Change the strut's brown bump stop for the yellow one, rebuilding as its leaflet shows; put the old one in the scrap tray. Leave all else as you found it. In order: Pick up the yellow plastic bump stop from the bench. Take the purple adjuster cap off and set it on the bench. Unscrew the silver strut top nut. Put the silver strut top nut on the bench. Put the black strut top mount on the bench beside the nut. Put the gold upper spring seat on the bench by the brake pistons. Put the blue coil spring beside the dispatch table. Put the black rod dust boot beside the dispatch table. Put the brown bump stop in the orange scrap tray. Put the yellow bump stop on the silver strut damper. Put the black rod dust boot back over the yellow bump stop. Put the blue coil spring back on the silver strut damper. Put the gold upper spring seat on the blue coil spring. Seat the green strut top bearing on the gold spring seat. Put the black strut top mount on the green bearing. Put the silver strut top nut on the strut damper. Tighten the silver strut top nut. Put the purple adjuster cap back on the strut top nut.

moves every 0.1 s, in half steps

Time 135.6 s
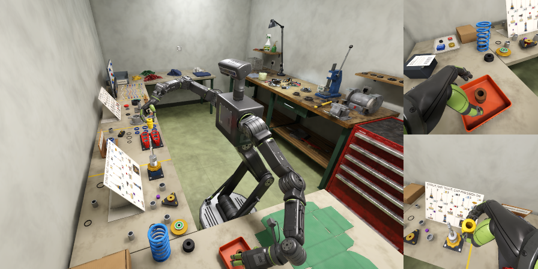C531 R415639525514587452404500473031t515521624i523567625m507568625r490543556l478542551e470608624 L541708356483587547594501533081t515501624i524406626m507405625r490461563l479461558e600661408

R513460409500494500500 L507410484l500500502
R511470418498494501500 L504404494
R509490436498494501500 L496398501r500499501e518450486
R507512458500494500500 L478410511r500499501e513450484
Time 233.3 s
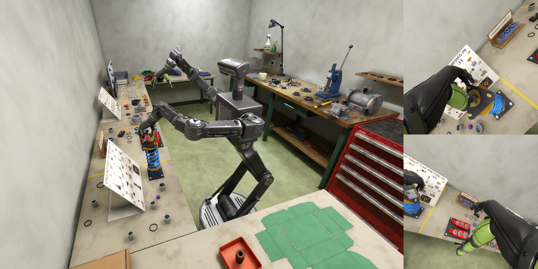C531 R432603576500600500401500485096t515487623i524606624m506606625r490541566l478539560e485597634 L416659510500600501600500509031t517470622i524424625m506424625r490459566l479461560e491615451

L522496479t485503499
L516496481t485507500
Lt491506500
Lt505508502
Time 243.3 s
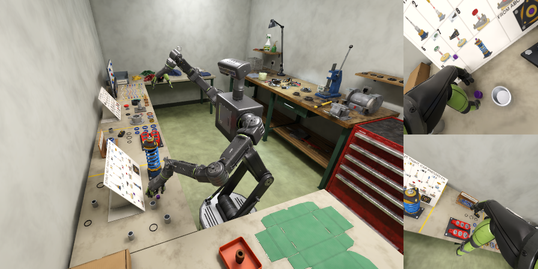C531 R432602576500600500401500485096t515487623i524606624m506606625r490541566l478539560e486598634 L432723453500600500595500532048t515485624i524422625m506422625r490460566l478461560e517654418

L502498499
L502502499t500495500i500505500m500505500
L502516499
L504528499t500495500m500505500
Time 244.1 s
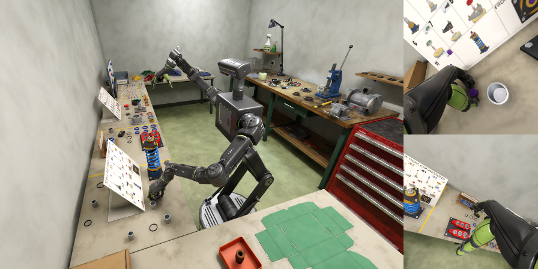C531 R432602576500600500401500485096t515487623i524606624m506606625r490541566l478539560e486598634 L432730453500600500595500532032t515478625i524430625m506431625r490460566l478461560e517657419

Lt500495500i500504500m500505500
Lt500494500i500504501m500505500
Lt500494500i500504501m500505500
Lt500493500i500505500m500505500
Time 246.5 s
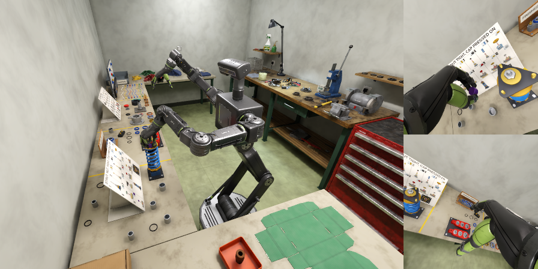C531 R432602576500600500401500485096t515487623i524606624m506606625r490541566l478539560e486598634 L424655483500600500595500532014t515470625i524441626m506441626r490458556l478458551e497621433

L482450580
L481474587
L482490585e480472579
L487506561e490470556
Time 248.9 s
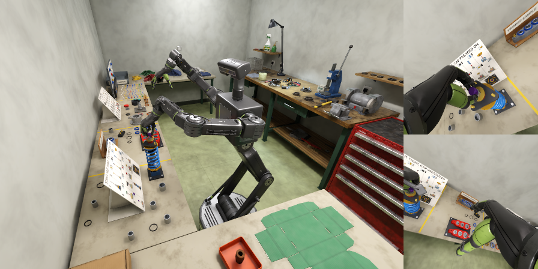C531 R432603576500600500401500485096t515487623i524606624m506606625r490541566l478539560e486597634 L418654508500600500595500532014t515470625i524441625m506441626r490458556l478458551e490612455

hold
hold
R504496499 L501500497
L500500496
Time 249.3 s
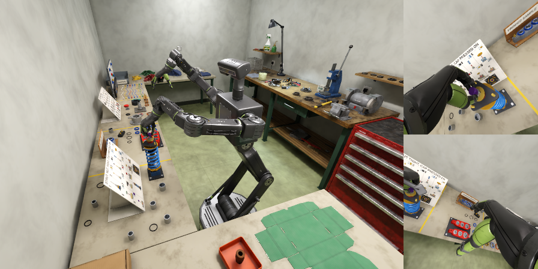C531 R432602576500600500401500485096t515487623i524606624m506606625r490541566l478539560e486597634 L418654507500600500595500532014t515470625i524441625m506441626r490458556l478458551e490612455

L502500495t502483495m499508496r500499500
L504502494
L506502498
L507500502
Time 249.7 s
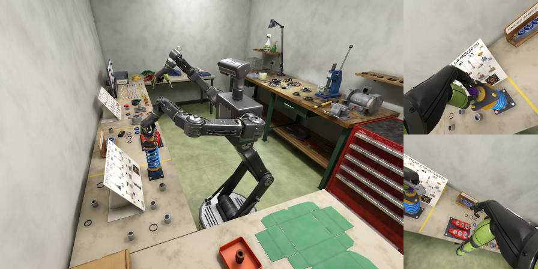C531 R432602575500600500401500485096t515487623i524606624m506606625r490541566l478539560e486597634 L418654507500600500595500532014t515470625i524441625m505442625r490457556l478458551e490612454

hold
L506500504
L503500503
L501500504
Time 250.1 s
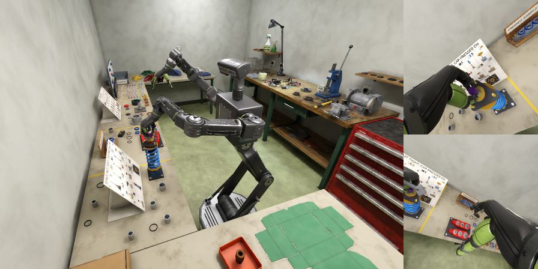C531 R432602575500600500401500485096t515487623i524606624m506606625r490541566l478539560e486597634 L418654507500600500595500532014t515470625i524441625m505441625r490457556l478458551e490612454

L501500502
L500502500
L501502497
L503500497
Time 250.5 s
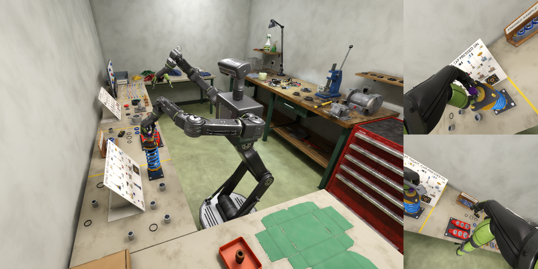C531 R432602576500600500401500485096t515487623i524606624m506606625r490541566l478539560e486597634 L418655507500600500595500532014t515470625i524441625m505441625r490457556l478458551e490612455

L505502496
L506502498
L506502500
L507498502
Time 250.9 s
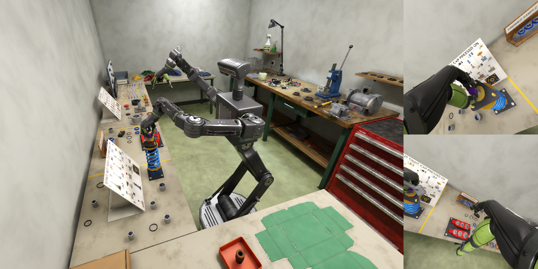C531 R432602575500600500401500485096t515487623i524606624m506606625r490541566l478539560e486597634 L418655507500600500595500532014t515470625i524440625m505441625r490457556l478458551e490612454

hold
hold
hold
L504500500
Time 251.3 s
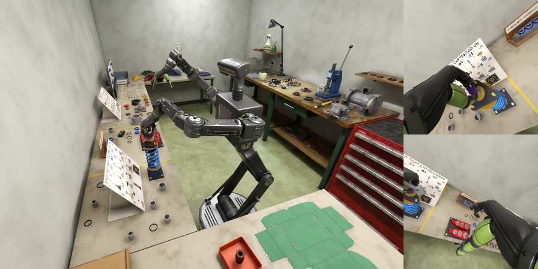C531 R432602575500600500401500485096t515487623i524606624m506606625r490541566l478539560e486597634 L418655507500600500595500532014t515469625i524440626m505441625r490457556l478458551e490612454

L503502501
L503502501
hold
hold
L503502501t501481494i498512496m500510496
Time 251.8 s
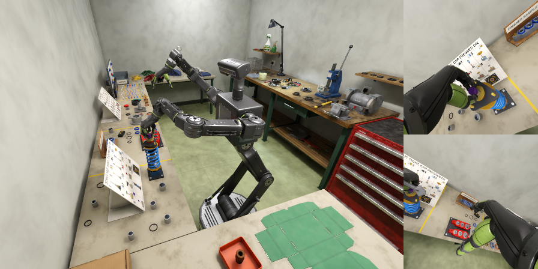C531 R432602575500600500401500485096t515487623i524606624m506606625r490541566l478539560e486597634 L418656507500600500595500532014t515469625i524440626m505441625r490457556l478458551e490613454

L503504501t503469487i496518493m500516492r500500501l501500501
L503508501t505461481i496522490m500520489
L503512501t506460481m499520489
L503516501r500500499l500500499
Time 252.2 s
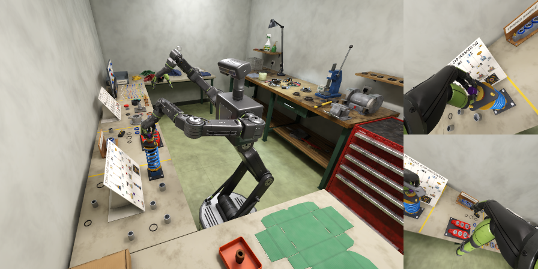C531 R433602576500600500401500485096t515487623i524606624m506606625r490541566l478539560e486597634 L418657507500600500595500532009t514467624i527444624m503442625r490457557l479458552e490614454

L502518499t506462481i493518492m502520489
L503522501m499521489
L502524499
L502524499t507461480i494516492m501520490
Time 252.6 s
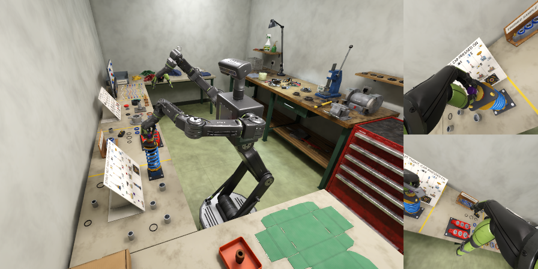C531 R433602576500600500401500485096t515487623i524606624m506606625r490541566l478539560e486597634 L418657507499600500595501532010t513468624i526444625m505441625r490457556l478458551e490614454

L502522499
L502516499
L501506497
L503500497
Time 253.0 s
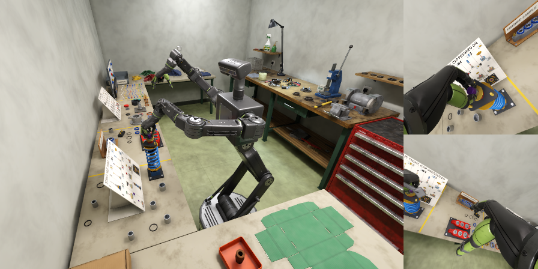C531 R433602576500600500401500485096t515487623i524606624m506606625r490541566l478539560e486597634 L418657508500600500595500532011t512467624i523442625m503440625r490457556l478458551e490614454

L503494497
L503490497
L503486497
Lt507462481i497520492
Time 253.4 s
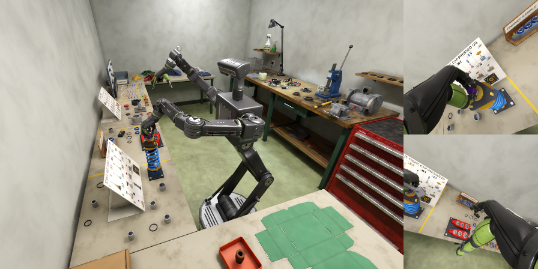C531 R432602576500600500401500485096t515487623i524606624m506606625r490541566l478539560e486597634 L418657508501600500595499532011t512467624i523442625m503440626r490457556l478458551e490614454

hold
L501488497
Li492512494m502522488
L504498499500500500500
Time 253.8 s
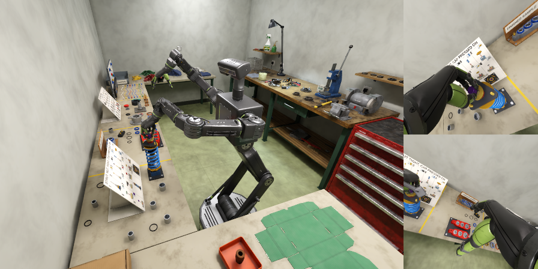C531 R432602576500600500401500485096t515487623i524606624m506606625r490541566l478539560e486597634 L419656507501600500595499532007t513466624i528448624m503440626r490457556l478458551e490614454

hold
Li495515493m503525486
hold
hold
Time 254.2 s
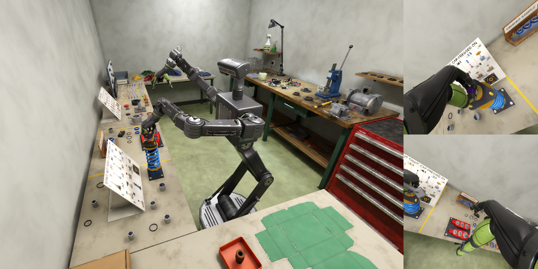C531 R432602576500600500401500485096t515487623i524606624m506606625r490541566l478539560e486597634 L419656508501600500595499532008t513465624i525445625m502438626r490457556l478458551e490614454

L504498499500500500500
hold
Lt506465482m502524487
hold
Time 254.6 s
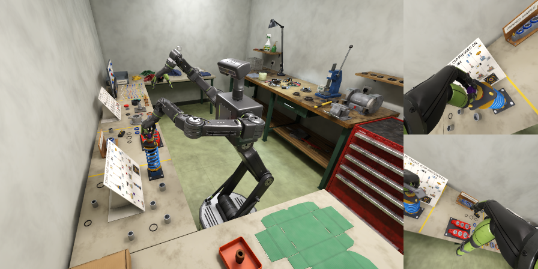C531 R432602575500600500401500485096t515487623i524606624m506606625r490541566l478539560e486597634 L419656508500600500595500532009t514465624i525445625m503437627r490457556l478458551e490614454

Lt504473488i496512495m502520490
Lt501490497i498504498m499508497
Lt500501500i500499500m497501500
Lt500503500i500497500m497498500
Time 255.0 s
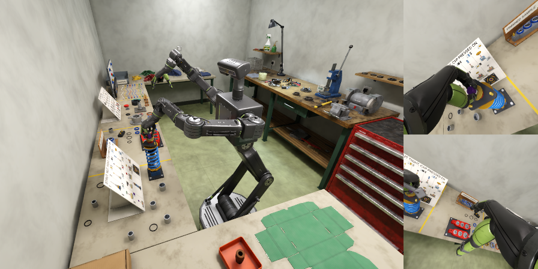C531 R432602576500600500401500485096t515487623i524606624m506606625r490541566l478539560e486597634 L419656508500600500595500532012t513466624i525444625m504436627r490457556l478458551e490614454

Lt501504500i500495500m499496500
Lt502516500i500482500m500485498r500500503l500502504
Lt501523500i498473500m502474497r500501504l500501503
Lt501519500i498474499m503484498r500502507l501502506
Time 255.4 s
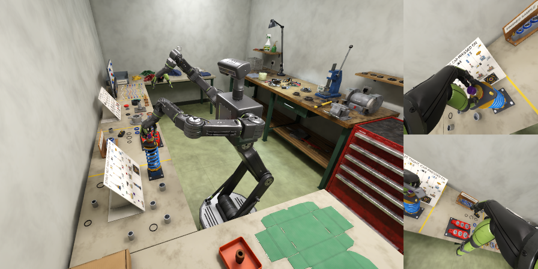C531 R432602575500600500401500485096t515487623i524606624m506606625r490541566l478539560e486597634 L419656508501600500595499532042t514480624i525427625m503421626r490458558l478460553e490614454

Li498488500m503494500
Li500498500m502503500r499500503l500500503
Li500502501r500500502l500500502
Lr500500502l500500502
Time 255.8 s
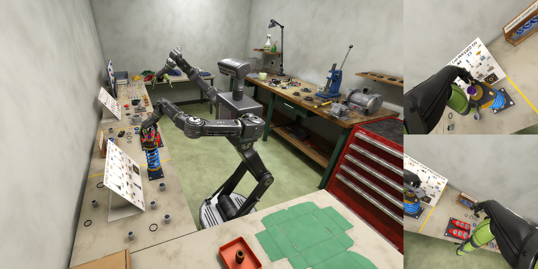C531 R432602576500600500401500485096t515487623i524606624m506606625r490541566l478539560e486597634 L419657508501600500595499532061t515491624i524415625m506415625r490459564l478461558e490614454

L503496497
L500492496
L500490494501498502500r500501501
L500492496
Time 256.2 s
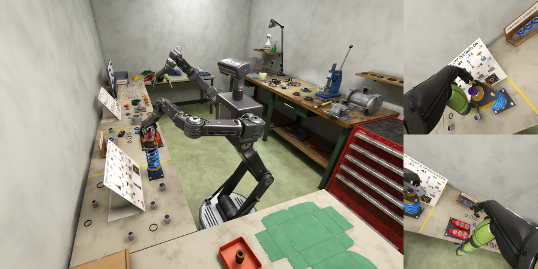C531 R432602576500600500401500485096t515487623i524606624m506606625r490541566l478539560e486597634 L418655507500600500595500532060t515491624i524415625m506416625r490460566l478461559e490613454

L501492497
L504476499
L506456500
L516438496e509452501
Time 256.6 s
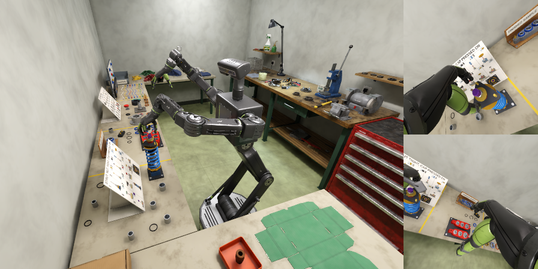C531 R432602576500600500401500485096t515487623i524606624m506606625r490541566l478539560e486597634 L419649507500600500595500532060t515491624i524415625m506416625r490460566l478461559e491611454

L529432491e513444490
L552446479e517458467
L575466473
L586476468
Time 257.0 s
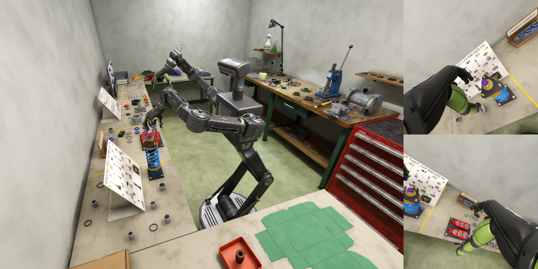C531 R432602576500600500401500485096t515487623i524606624m506606625r490541566l478539560e486597634 L431639503499600500595500532060t515491624i524415625m506416625r490460566l478461559e495601447

L591480469
L593480470
L593480470e530484450
L589482469e530482456
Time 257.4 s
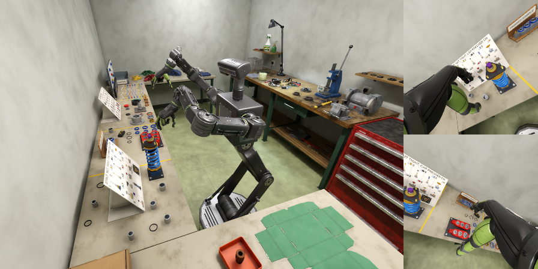C531 R432602576500600500401500485096t515487623i524606624m506606625r490541566l478539560e486597634 L451635497499600500595501532060t515491624i524415625m506416625r490460566l478461559e501598434

L580484473e533474463
L560488478e533466474
L544490485
L523494493
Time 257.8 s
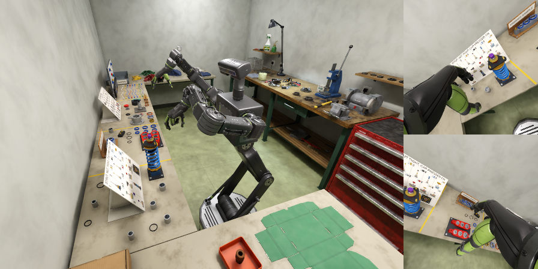C531 R433602575500600500401500485096t515487623i524606624m506606625r490541566l478539560e486597634 L463633493500600500595500532060t515491624i524415625m506416625r490460566l478461559e508593427

L507498497
hold
hold
hold
hold
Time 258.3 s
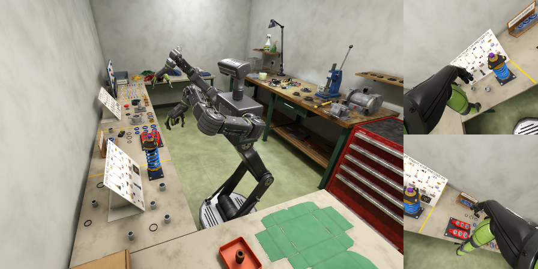C531 R432602576500600500401500485096t515487623i524606624m506606625r490541566l478539560e486597634 L463633493500600500595500532060t515491624i524415625m506416625r490460566l478461559e508593427

L505498496
hold
hold
hold
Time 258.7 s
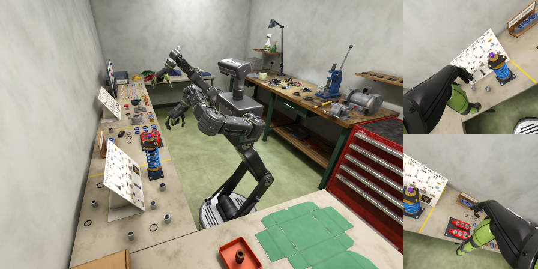C531 R432602576500600500401500485096t515487623i524606624m506606625r490541566l478539560e486597634 L463633492500600500595500532060t515491624i524415625m506416625r490460566l478461559e509593427

hold
hold
hold
hold
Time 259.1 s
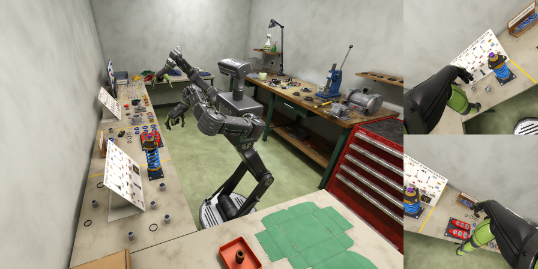C531 R432602576500600500401500485096t515487623i524606624m506606625r490541566l478539560e486597634 L463633492500600500595500532060t515491624i524415625m506416625r490460566l478461559e509593427

hold
hold
hold
hold
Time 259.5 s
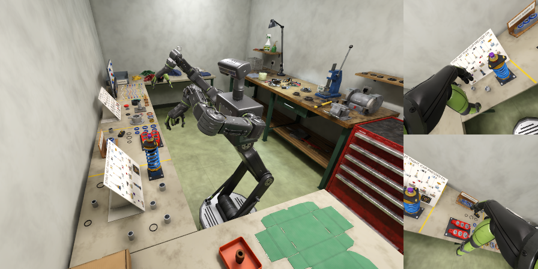C531 R432602576500600500401500485096t515487623i524606624m506606625r490541566l478539560e486597634 L463633492500600500595500532060t515491624i524415625m506416625r490460566l478461559e509593427

done
